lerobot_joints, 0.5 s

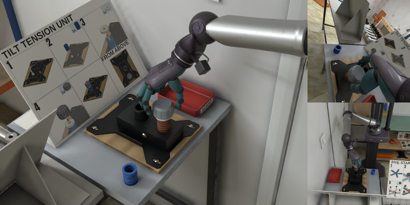R joints 64 68 76 78 -38 55 -50, 606 -146 128, -1 -1 -100, 66 75 -2, 62, tips 15 8 124, 24 85 125, 7 85 125, -10 41 62, -22 40 56. Torso joints 642. Camera 52 450 819, 54 -55 -64, -74 -67 -6
{"j1.pos": 64.2, "j2.pos": 67.8, "j3.pos": 75.6, "j4.pos": 77.9, "j5.pos": -37.9, "j6.pos": 55.5, "j7.pos": -50.1, "grip.pos": 64, "thumb_x.pos": 15.2, "thumb_y.pos": 8.3, "thumb_z.pos": 123.9, "index_x.pos": 23.9, "index_y.pos": 85.0, "index_z.pos": 125.4, "middle_x.pos": 6.5, "middle_y.pos": 85.4, "middle_z.pos": 124.9, "ring_x.pos": -10.3, "ring_y.pos": 40.7, "ring_z.pos": 62.4, "little_x.pos": -21.7, "little_y.pos": 39.7, "little_z.pos": 56.4, "t1.pos": 641.8}

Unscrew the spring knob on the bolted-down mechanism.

{"j1.pos": 46.5, "j2.pos": 36.8, "j3.pos": 37.9, "j4.pos": 97.8, "j5.pos": -44.1, "j6.pos": 19.0, "j7.pos": 23.6, "grip.pos": 63, "thumb_x.pos": 14.9, "thumb_y.pos": 9.2, "thumb_z.pos": 124.0, "index_x.pos": 23.9, "index_y.pos": 84.6, "index_z.pos": 125.4, "middle_x.pos": 6.5, "middle_y.pos": 84.9, "middle_z.pos": 124.9, "ring_x.pos": -10.3, "ring_y.pos": 41.0, "ring_z.pos": 65.7, "little_x.pos": -21.1, "little_y.pos": 39.7, "little_z.pos": 59.0, "t1.pos": 641.8}
